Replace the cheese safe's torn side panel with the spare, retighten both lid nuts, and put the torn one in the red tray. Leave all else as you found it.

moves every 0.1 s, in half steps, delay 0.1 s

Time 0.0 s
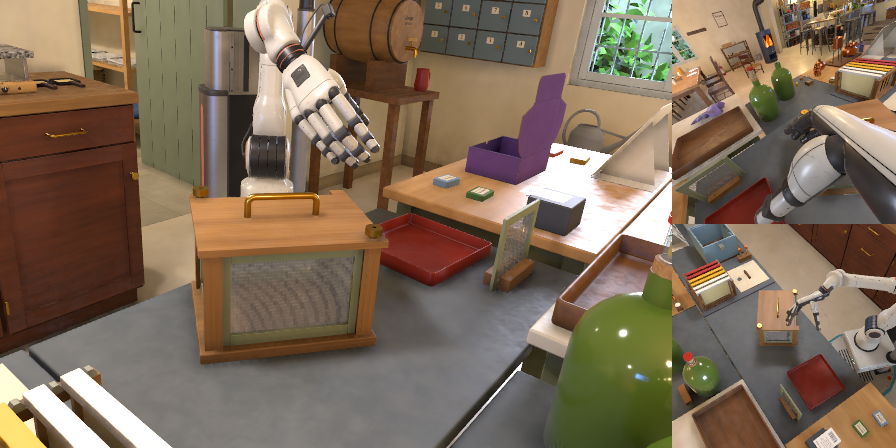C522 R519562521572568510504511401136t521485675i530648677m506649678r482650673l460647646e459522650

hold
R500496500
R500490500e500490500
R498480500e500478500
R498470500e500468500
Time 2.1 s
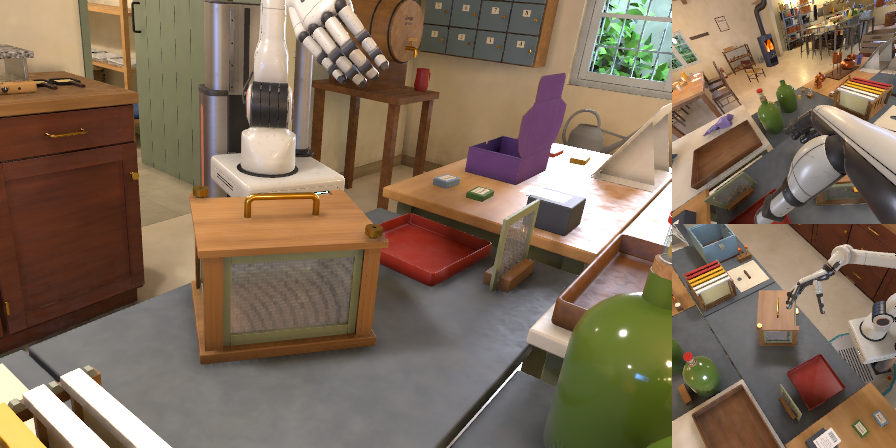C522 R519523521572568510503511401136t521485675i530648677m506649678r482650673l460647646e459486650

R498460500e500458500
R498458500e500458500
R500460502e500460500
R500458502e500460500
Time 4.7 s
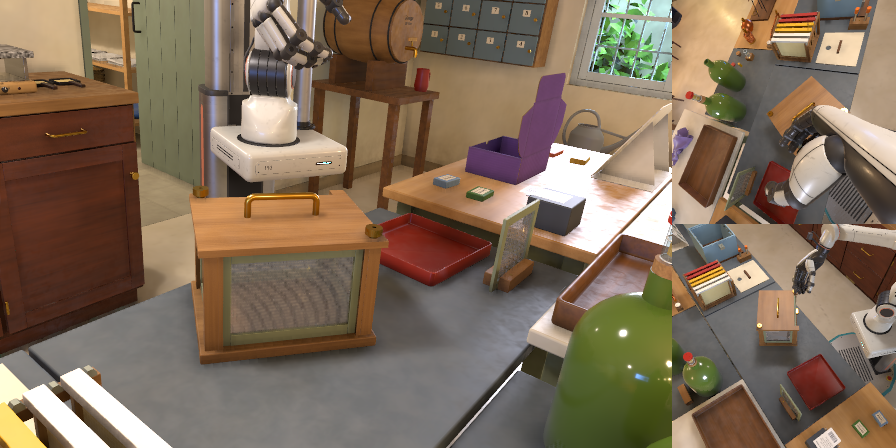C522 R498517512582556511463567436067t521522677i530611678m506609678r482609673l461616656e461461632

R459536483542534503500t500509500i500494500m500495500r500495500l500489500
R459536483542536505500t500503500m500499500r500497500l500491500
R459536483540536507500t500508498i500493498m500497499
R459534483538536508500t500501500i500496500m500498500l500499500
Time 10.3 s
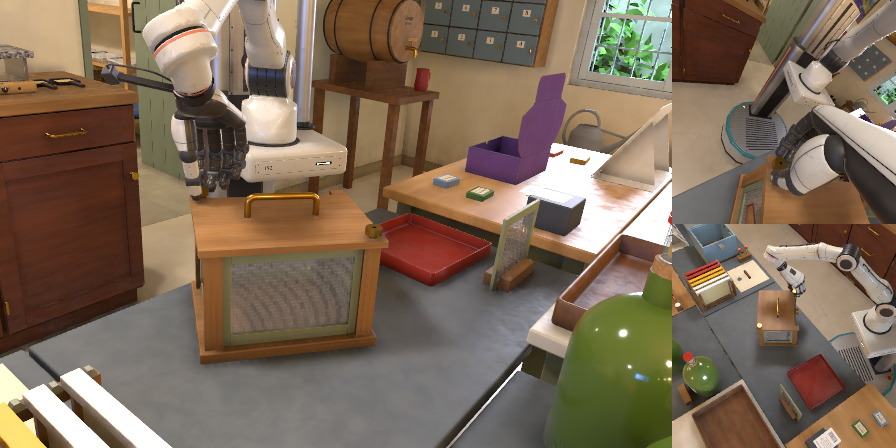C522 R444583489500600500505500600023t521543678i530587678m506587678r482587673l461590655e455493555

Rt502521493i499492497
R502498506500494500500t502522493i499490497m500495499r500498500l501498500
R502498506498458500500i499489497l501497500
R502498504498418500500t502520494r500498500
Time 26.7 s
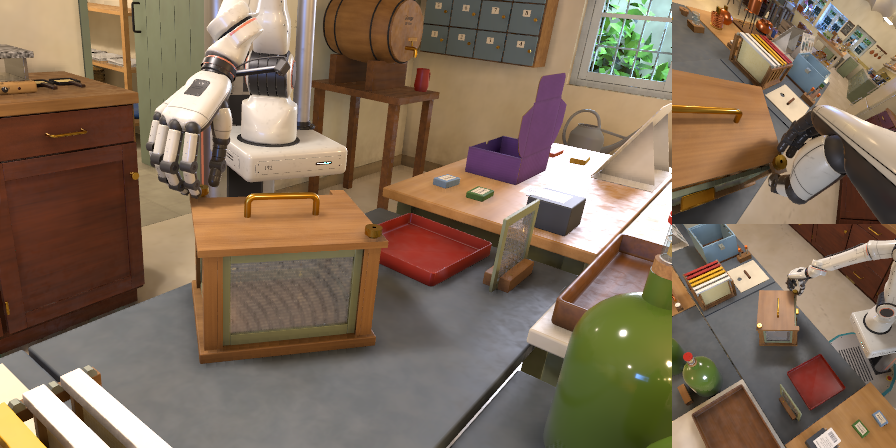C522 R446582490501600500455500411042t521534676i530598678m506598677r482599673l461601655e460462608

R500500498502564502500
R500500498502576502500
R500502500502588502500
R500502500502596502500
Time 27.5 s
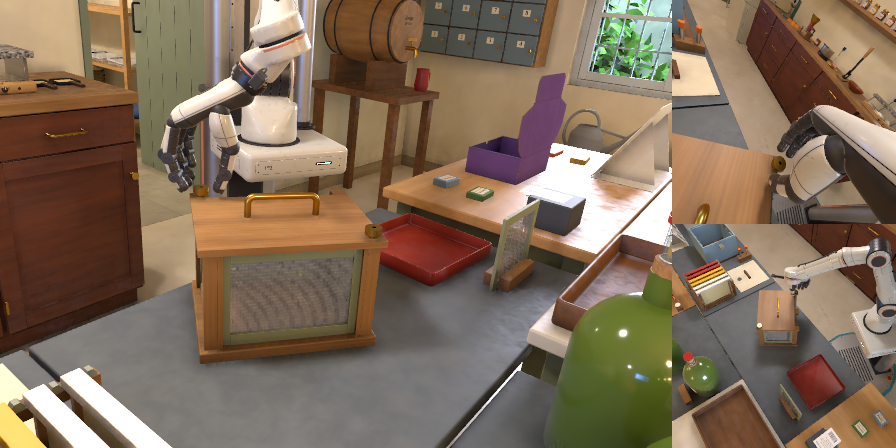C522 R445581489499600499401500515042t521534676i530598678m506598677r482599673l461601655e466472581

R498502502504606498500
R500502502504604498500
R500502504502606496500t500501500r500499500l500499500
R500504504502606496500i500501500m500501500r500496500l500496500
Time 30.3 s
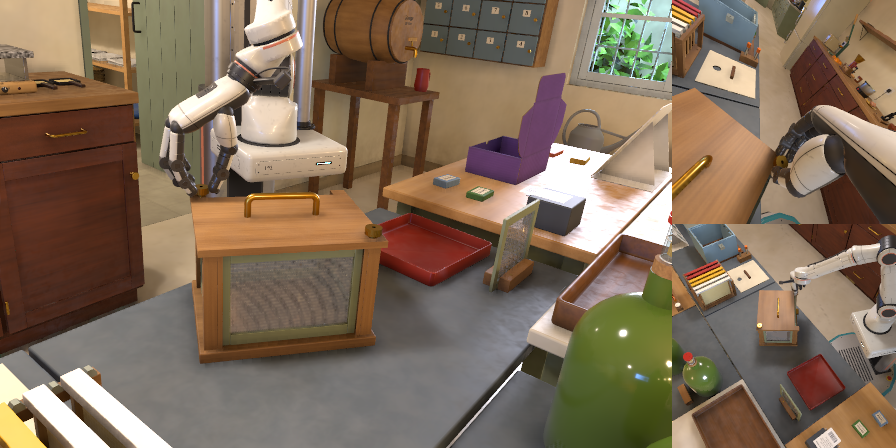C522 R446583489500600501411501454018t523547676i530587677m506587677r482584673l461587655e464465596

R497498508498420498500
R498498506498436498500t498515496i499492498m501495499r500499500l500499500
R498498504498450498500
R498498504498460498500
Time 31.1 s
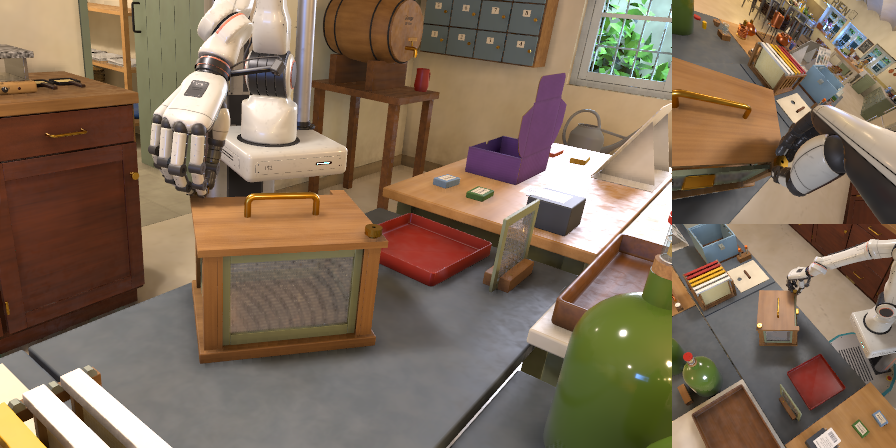C522 R447583490500600500476500403018t522548676i530588678m506588678r482584673l461587655e459462609

R500498502500478498500
R500498502500476498500
R500498502500474498500
R500498502500472498500m500493497
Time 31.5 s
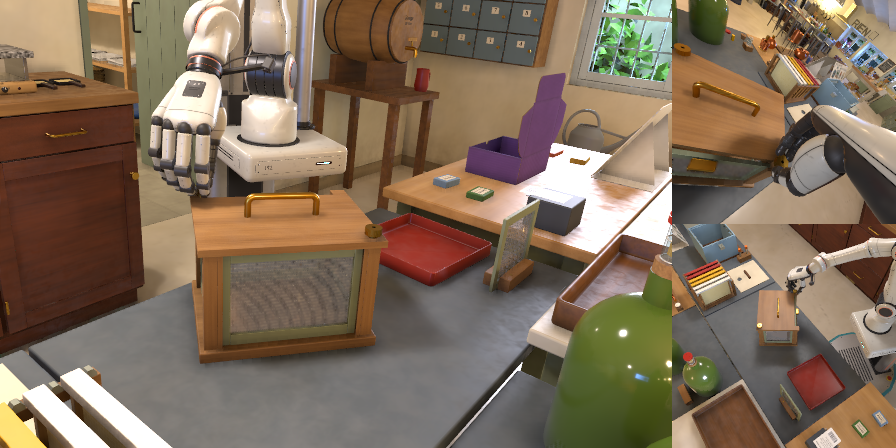C522 R446583491500600500494500400018t521548676i530588677m506588678r482584673l461587655e458462608

R498498502498470498500
R500498502498464498500
R500496500498456498500
R498496500498450498500
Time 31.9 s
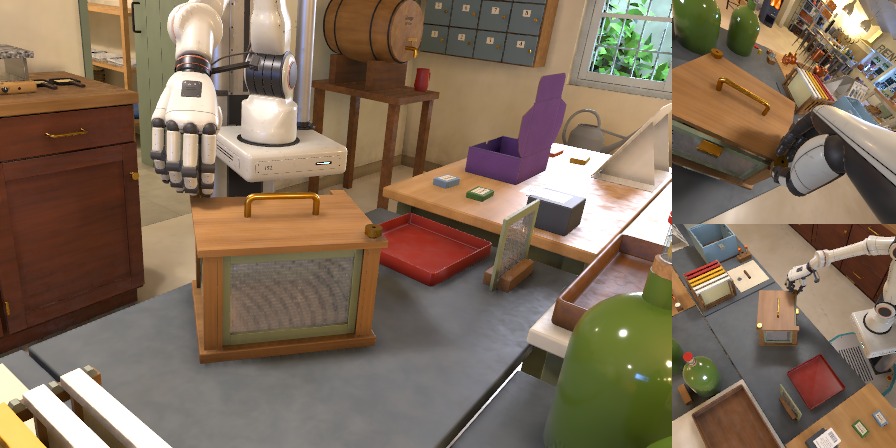C522 R446583491499600500518500402018t521548676i530587677m505588677r482584673l461587655e456463606

R498496500498442498500
R498496500500434498500
R498496498500420498500
R498496498500406498500
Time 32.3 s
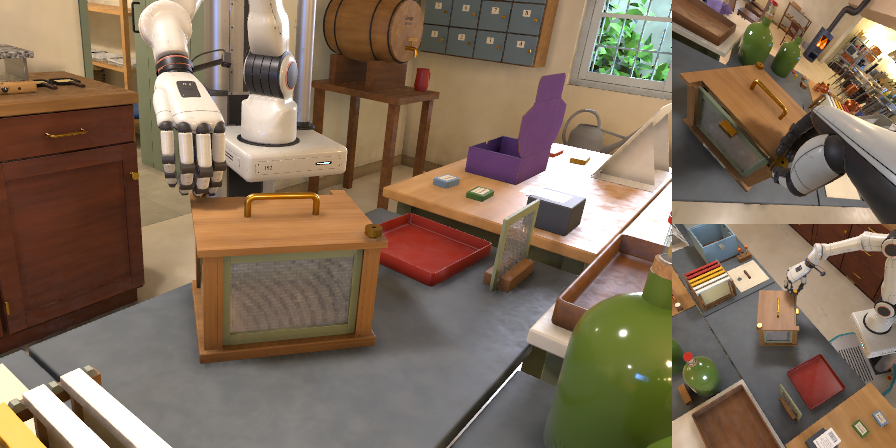C522 R446583491499600500558500418018t521547676i530587677m505588677r482584673l461587655e452465598

R498496498500398498500
R498498498500394498500t501512496i499495498m501496498
R500498498502394498500t500504499i500498500m500499500
R500498498502404498500t500499500i500501500m500501500r500501500
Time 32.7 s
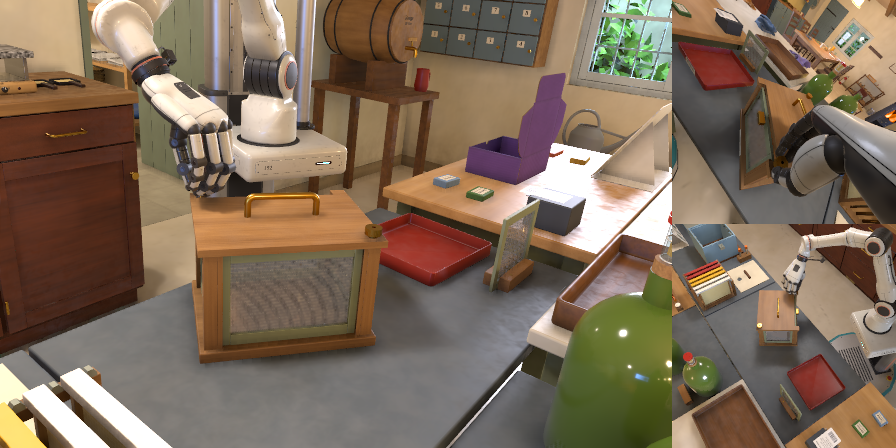C522 R445583491499600498598501480019t521547676i530587677m506587677r482584673l461587655e444474580

R502498498504442498500t499499500i500501500m500501500r500502500l500502500
R502498498504480498500t499499500i500502500m500502500r500503500l500503500
Rt499499500i500502500m500503500r500503500l500504500
Rt499494500i500506500m500506500r500507500l500507500
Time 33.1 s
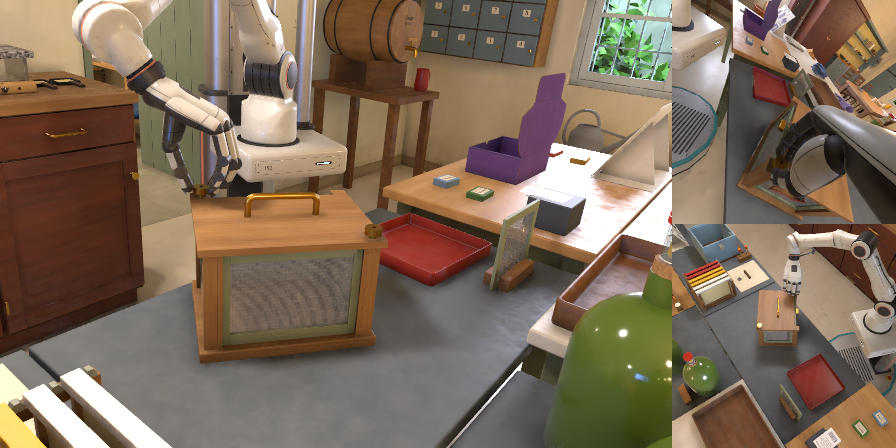C522 R445583491500600499596500526023t522544677i530589678m506589677r482585673l461588655e443482569

Rt499489499i500509500m500508500r500513500l500512500
Ri500507500r500511500
Rt500496500
R502498502500510502500
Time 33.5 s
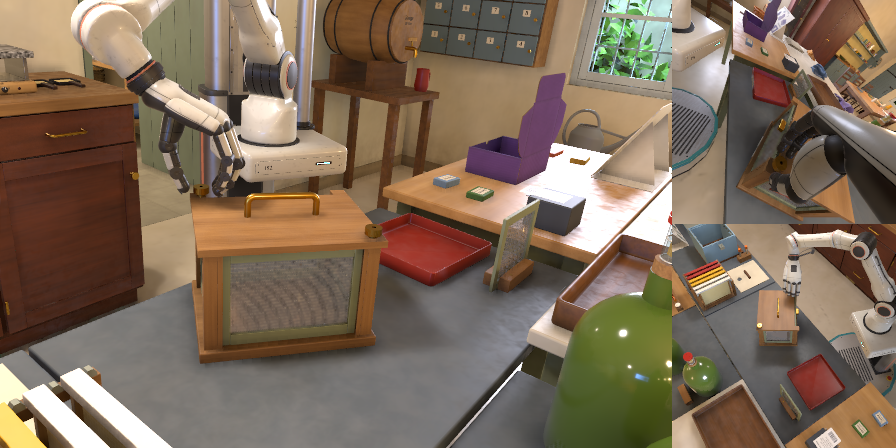C522 R445583491500600500597499526041t521535676i530597678m506597678r482598673l461600655e443482568

R502496504500550502500m500501500
R504494506500588500500
R502492506500604500500
R502494504498604500500
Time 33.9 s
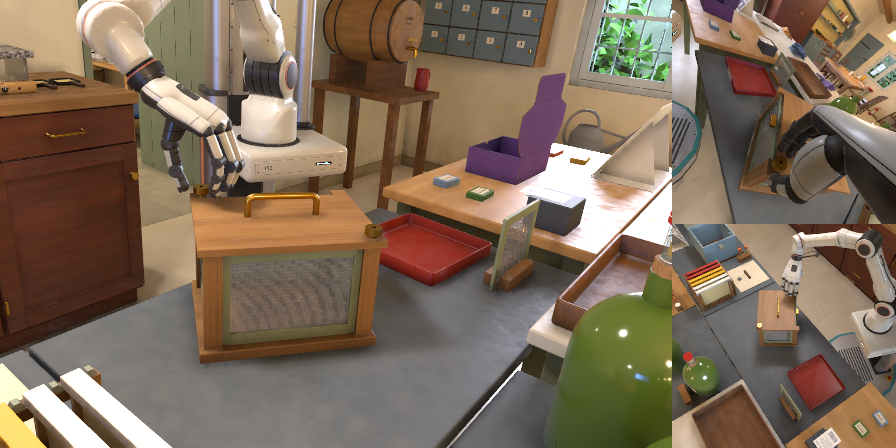C522 R445583491500600501600501491042t521534677i530598678m506598678r482599673l461601655e443477576

R504496504498602500500
R504496504498598502500
R502496504496584502500
R502496502496570502500
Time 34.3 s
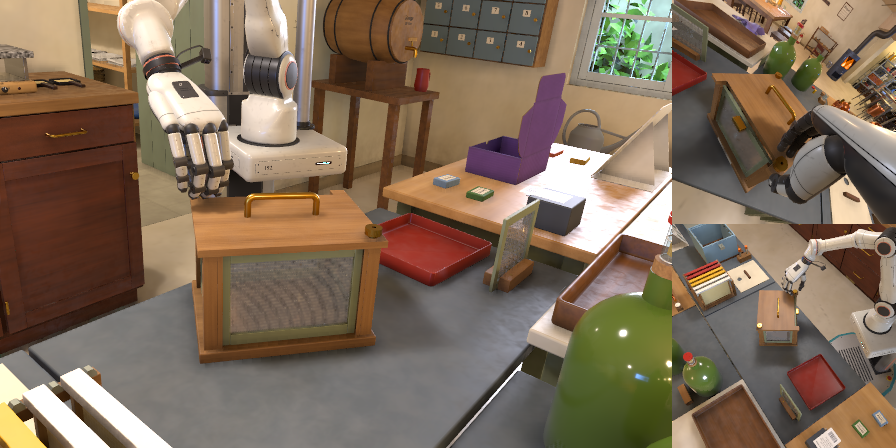C522 R446582491501600502565501424042t521534677i530598678m506598678r482599673l461601655e450466595

R502498502498562504500
R504498502500552504500
R502498502500542502500
R502498502500536502500
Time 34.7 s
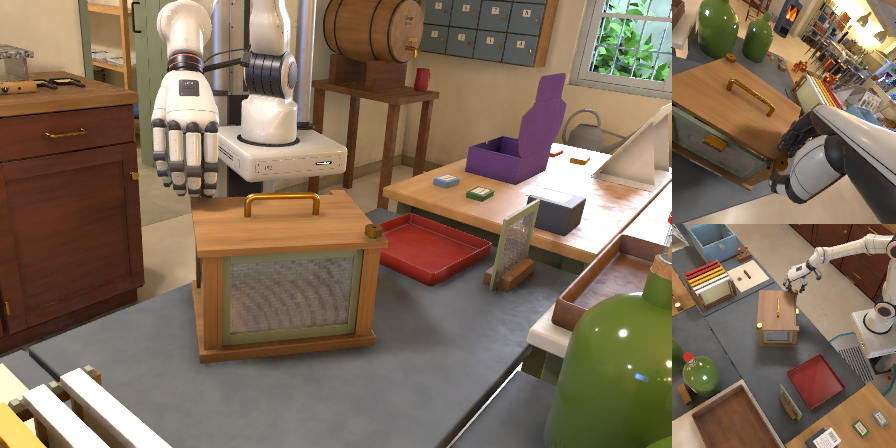C522 R446582491501600501522501402042t521534677i530598678m506598678r482599673l461601655e456463605

R502500502500532504500
R502498500498528504500
R500498500500526502500
R500498500500524502500
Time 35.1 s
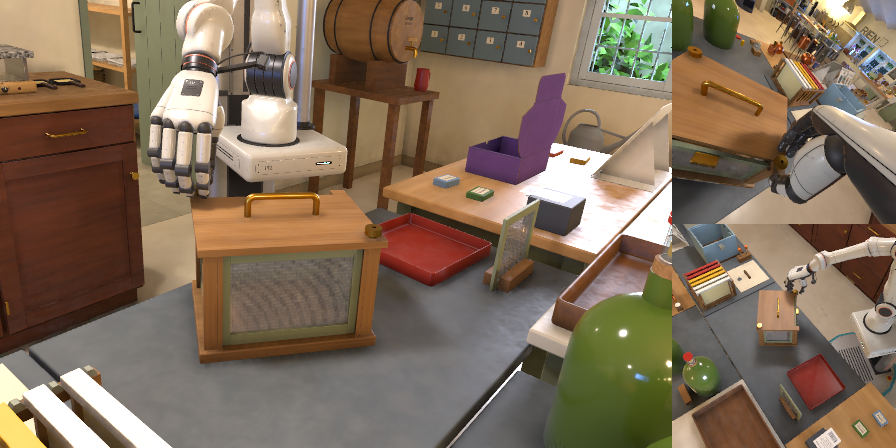C522 R446582491500600500496500400042t521534677i530598678m506598678r482599673l461601655e458462608

R500500500500522502500
R502500502500524502500
R500500502500526502500
R500500500502528502500
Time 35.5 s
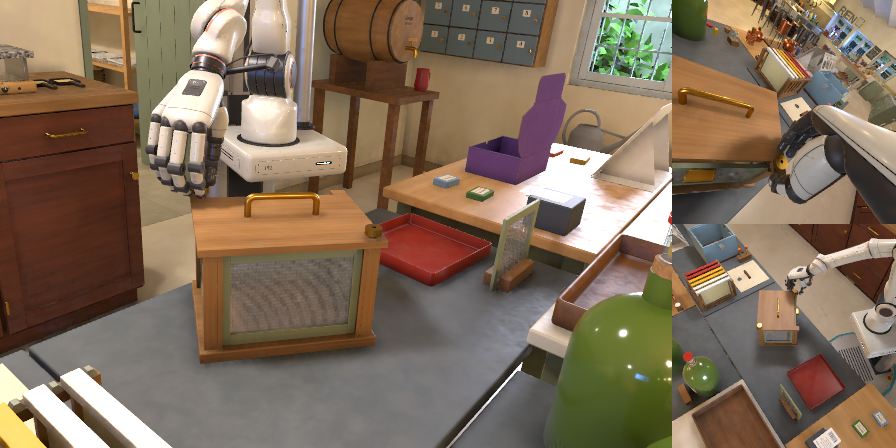C522 R446582491501600500478500403042t521534677i530598678m506598678r482599673l461601655e459462609

R500500500502530502500
R500498500500534502500
R500498500500546502500
R500500498500556502500
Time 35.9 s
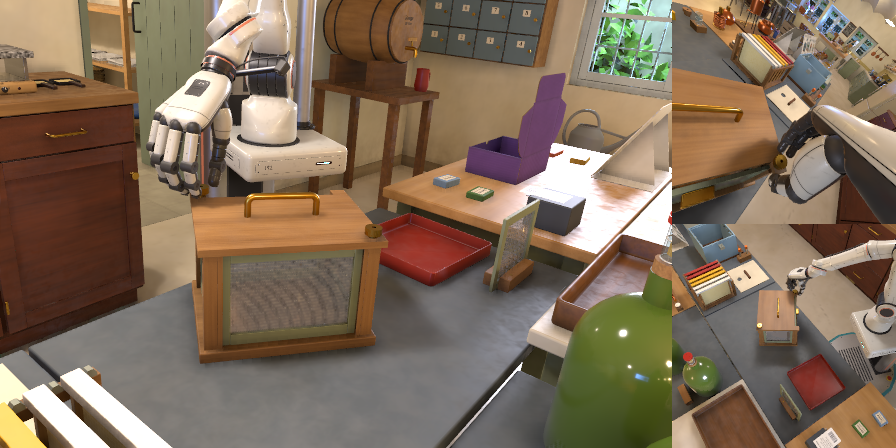C522 R447582490500600500456500410042t521534677i530598678m506598678r482599673l461601655e460462609

R500500498502562502500
R500500500502576502500
R500500500502590502500
R500502498504596502500
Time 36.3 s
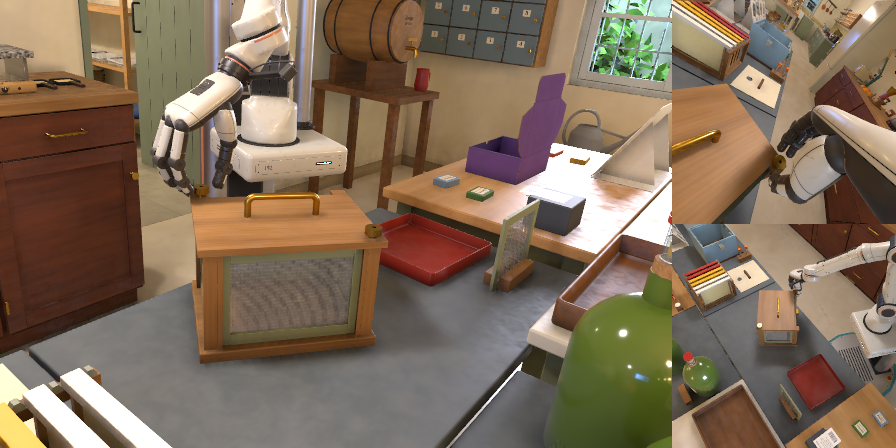C522 R446582490500600499419500442042t521534677i530598678m506598678r482599673l461601655e462464601

R500502500504600500500
R502504500504602500500
R502504502504602498500
R500504502504606498500
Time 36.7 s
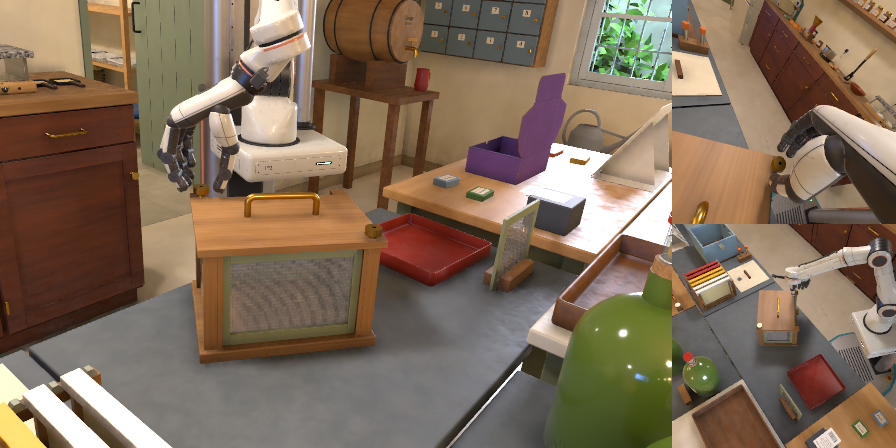C522 R445581489499600498401500513042t521534677i530598678m506598678r482599673l461601655e466471582

R498502502504606498500
R500502502504606498500
R500502504502604496500t500501500i500501500r500499500l500499500
R500502504502606496500t500504500i500497500m500496500r500496500l500496500
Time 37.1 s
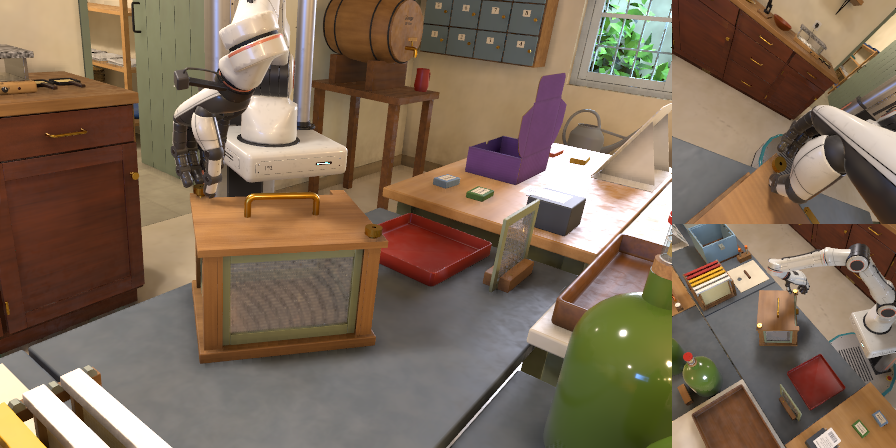C522 R444581489498600499441500581042t521534677i530598678m506598678r482599673l461601655e464484563

R500502504502606496500t500505500i500496500m500495500r500495500
R502502504500604496500t500509500i500491500m500491500r500491500l500492500
R504502504500598496500t500511500i500490500m500489500r500489500l500490500
R504498502500578496500t500501500i500501500m501500500r500495500l501495500
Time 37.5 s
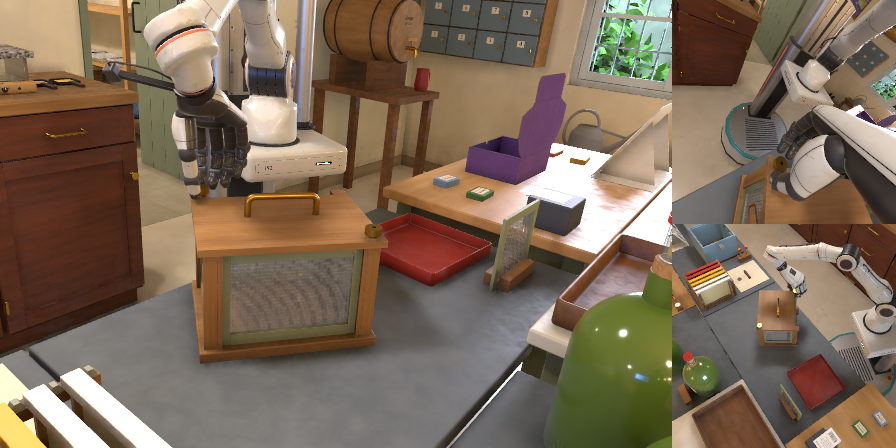C522 R444582490498600500517500598032t521540677i530593678m506593678r482593673l460596655e454493555

R502498502498540496500t501506498i500500499m500501499r500498500l501498500
Rt502512496i499497499m500500499
Rt502519495i499489498m500494499r500497500l500497500
hold
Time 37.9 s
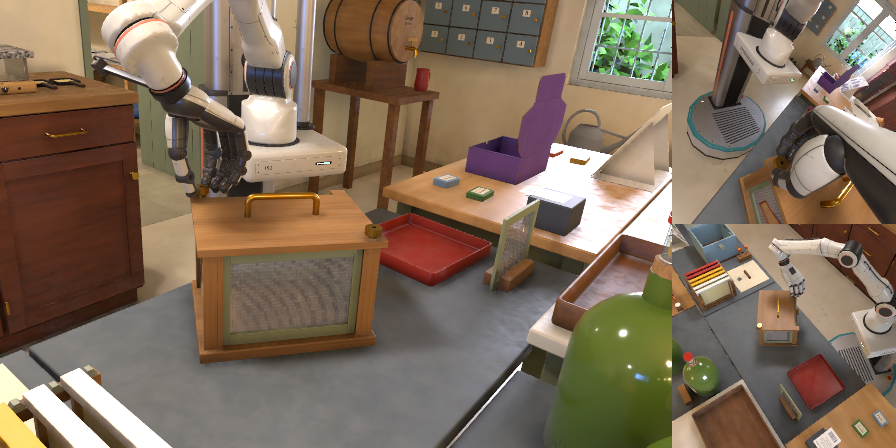C522 R444583490499600501551500586023t521545676i530589677m506590677r482587673l461590655e449492556

R504496504498480498500
R504498504498440498500m500497499
R504498502498410498500
R504498502500398498500
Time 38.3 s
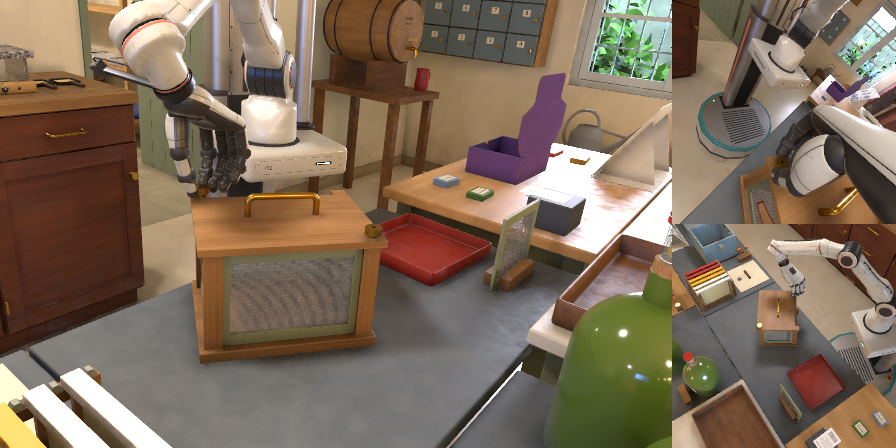C522 R444583490500600500533501594019t521546676i529587677m506586677r482585673l461588655e451493556

R504498502500396500500t501517495
R504498504500394502500
R504500504500394502500
R506500504500394502500
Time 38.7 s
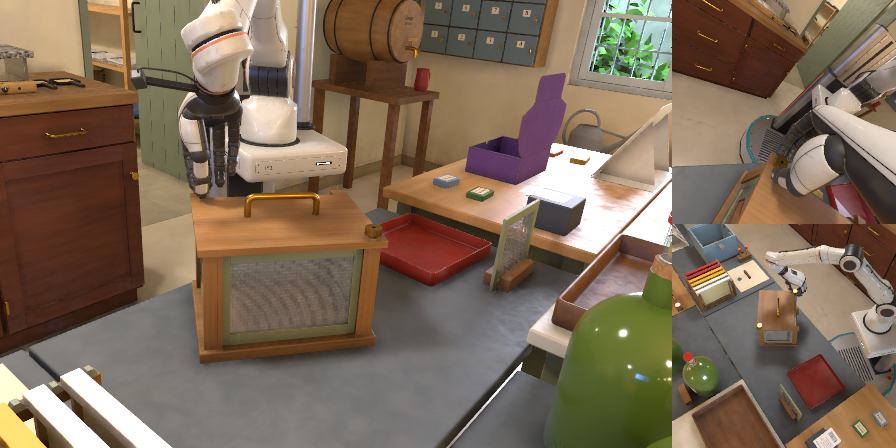C522 R444582489501600499457501590019t522546676i529587677m506586677r482585673l461588655e461487560

R504498504500396502500
R504498506500396500500
R504500506500394500500
R504500506498394500500
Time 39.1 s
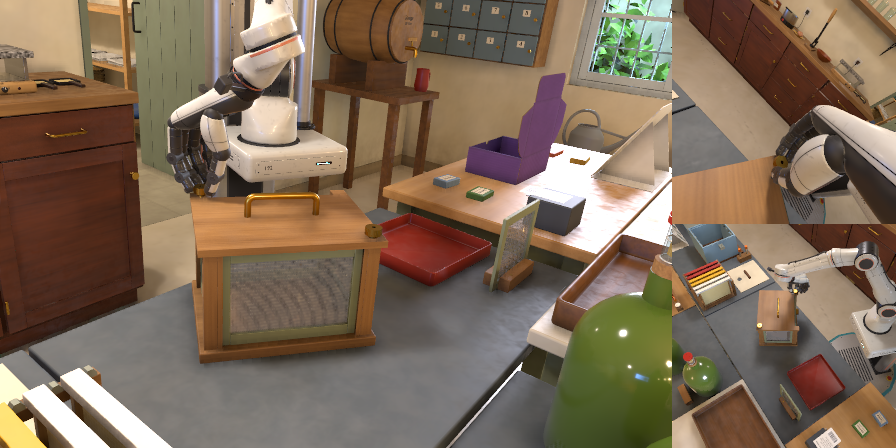C522 R445582489500600500405500532019t522547676i530587677m506586677r482585673l461588655e466475575

R502498506498396500500
R501498508498400500500
R500500506498406500500
R500498506498414498500
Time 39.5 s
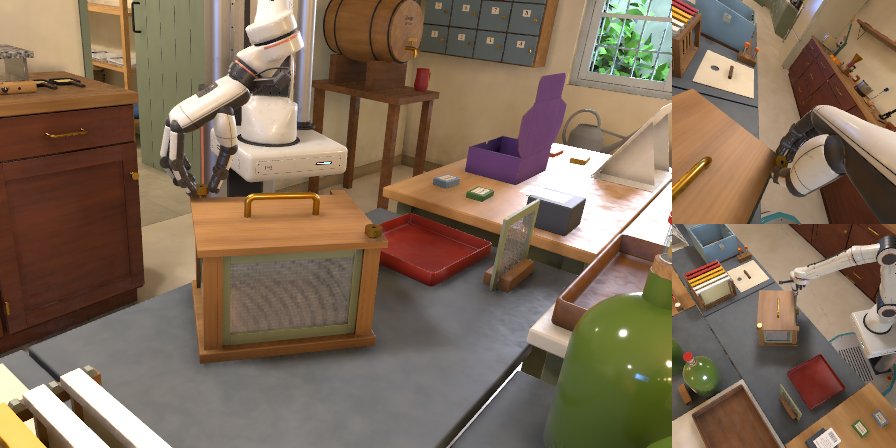C522 R446582489500600501410500456018t522547676i530588677m506586677r482585673l461588655e464465595

R500498506498418498500
R500500506498432498500
R500498506498450498500
R500500504498460498500t500514495i500491497
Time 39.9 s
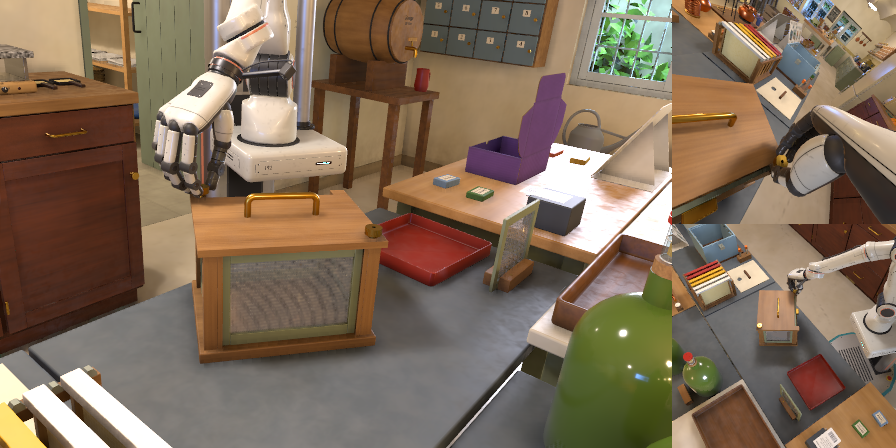C522 R447582490499600501451501413018t522548676i530589678m506587677r482585673l461588655e460462607

R500500504498466498500
R500498502498470498500
R500498502500474498500
R500498502500476498500
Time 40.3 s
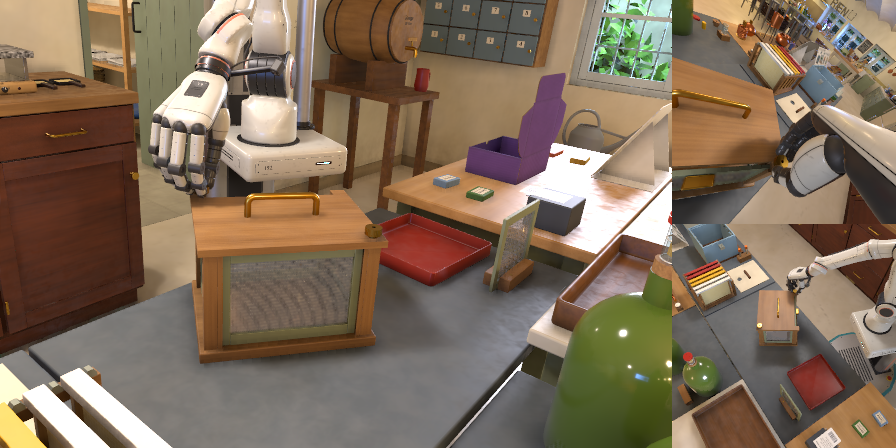C522 R447582490499600500476500403018t521548676i530588677m506587677r482585673l461588655e459462609

R500498502500476498500i499490498m500495499r500499500l500499500
R500498502500476498500
R500498502498476498500
R502498502498472498500
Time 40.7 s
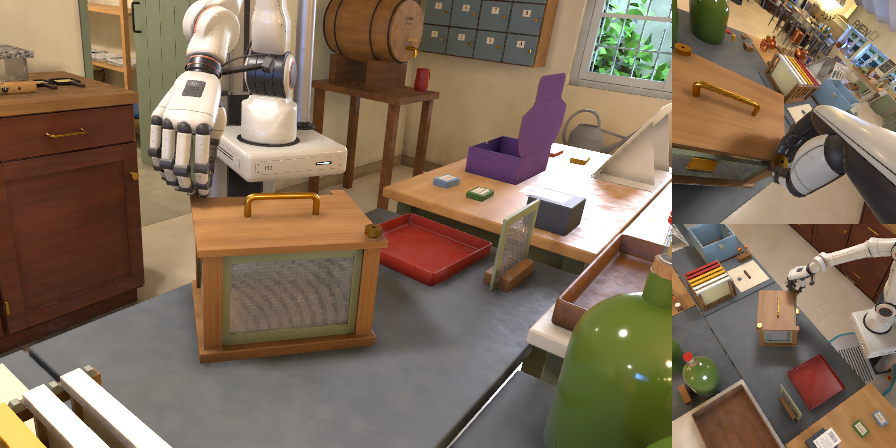C522 R446582491500600500494500400018t521548676i530588678m505587678r482584673l461587655e458462608

R502498502500468498500
R500498502500464498500
R500498502500458500500
R500496502500450500500
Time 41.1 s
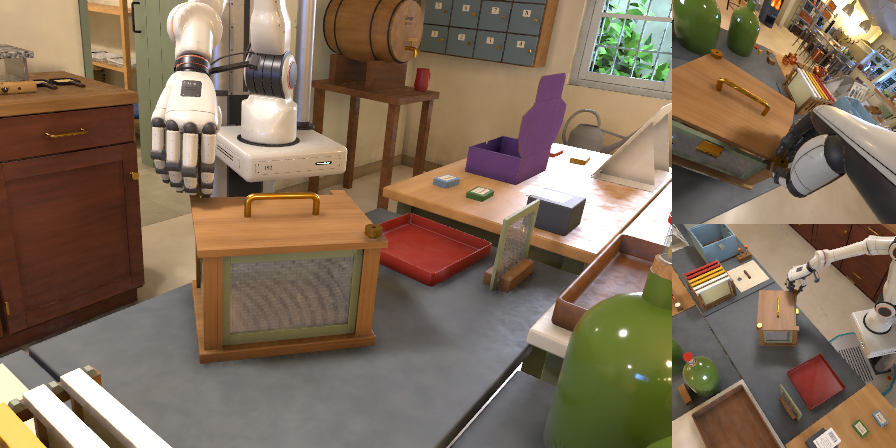C522 R446583491500600500518500402018t521548676i530588678m505587678r482584673l461587655e456463606

R500496502500440498500
R500496500500434498500t502517496i500490497m501495498r500499500l500499500
R500498500500420498500
R500498502500406498500
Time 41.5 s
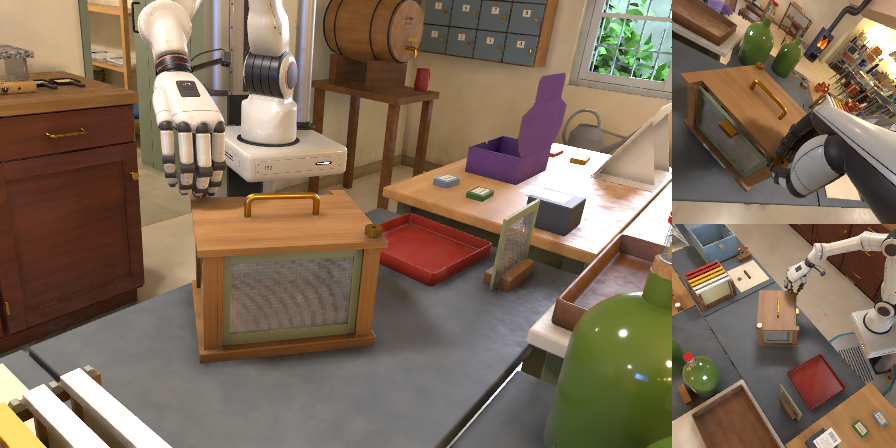C522 R446583491499600500558500419018t521547676i530587678m505586678r482583673l461586655e452465598

R500498502500400498500
R500498500502398498500t502514496i499494498m500497499
R500500500502398498500t500505499i500498500m500499500
R500500500502404498500t499500500i500501500m500501500r500501500l500501500
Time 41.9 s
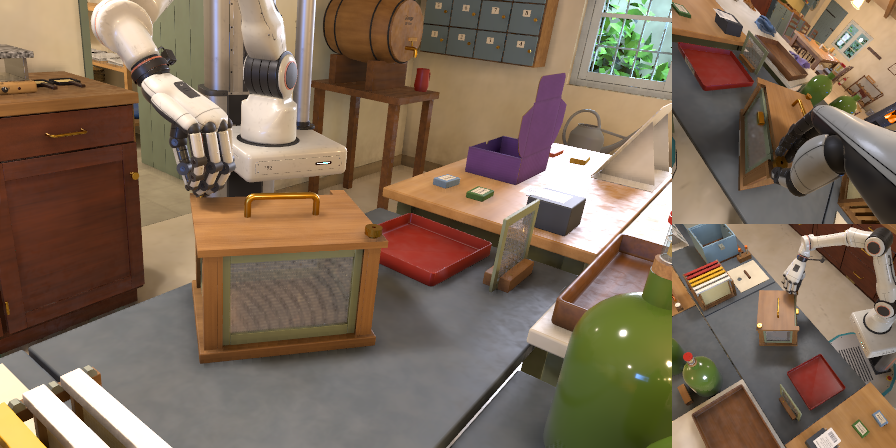C522 R445582491499600498598500480019t521546677i530586678m506586678r482583673l461586655e444474580

R502500500504440500500t499499500i500501500m500502500r500502500l500502500
R502500500504480502500t499499500i500502500m500503500r500503500l500503500
Rt499499499i500502500m500503500r500503500l500503500
Rt499495499i500506500m500506500r500507500l500507500
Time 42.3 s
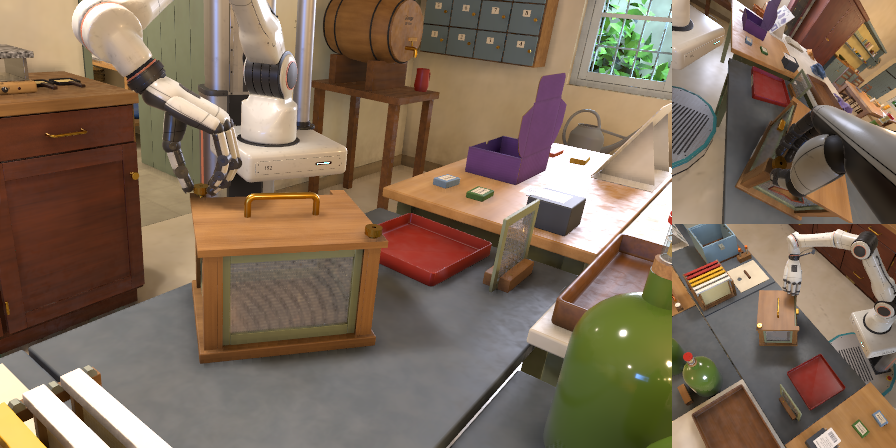C522 R445582491501600499597500526024t521543677i530588678m506588678r482585673l461588655e443482569

Rt500490499i500510500m500509500r500512500l500513500
Ri500508500r500512500
R500500504t500496500r500507500
hold
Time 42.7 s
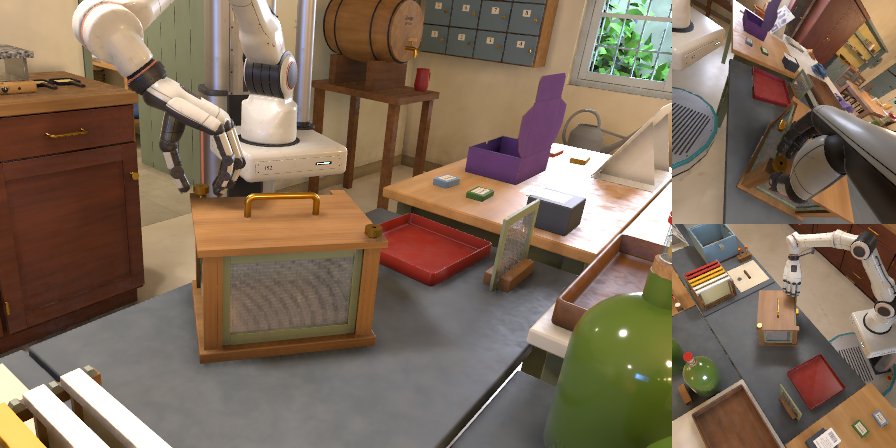C522 R445582491500600500597500526041t521534676i530597678m506597678r482596673l461600655e443482569

Rt500501500
hold
hold
R500496502502544500500
R500494502502590500500
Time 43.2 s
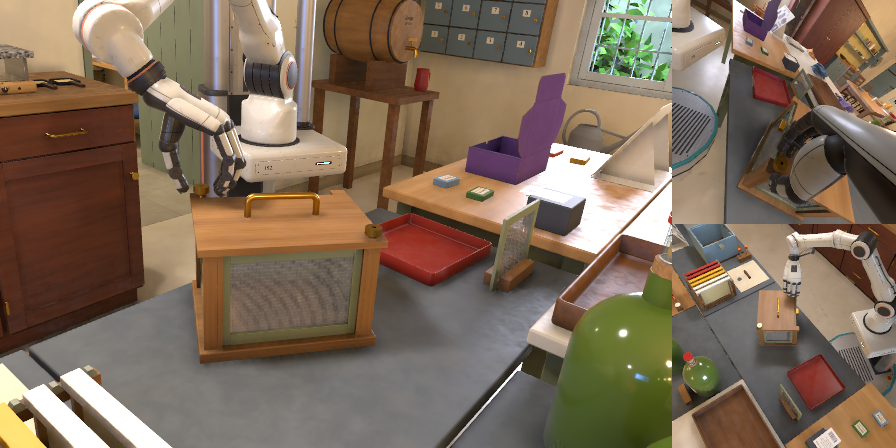C522 R445583491500600500597500522042t521534676i530598678m506598678r482599673l461601655e443482569

R500492506500606500500
R502492506498608500500
R504494504498604502500
R504496502498600502500
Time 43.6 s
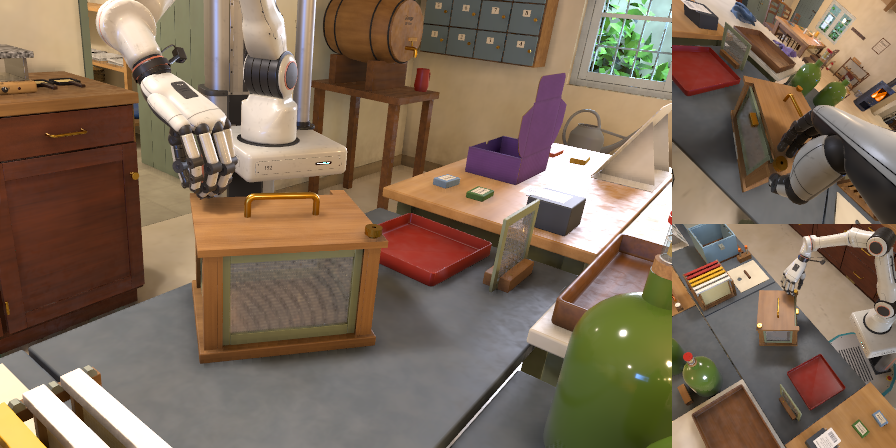C522 R445582491500600502584501446042t521534676i530598678m506598678r482599673l461601655e446471585

R504496502496586502500
R502496502496570504500
R502498502498564504500
R502498502498552502500
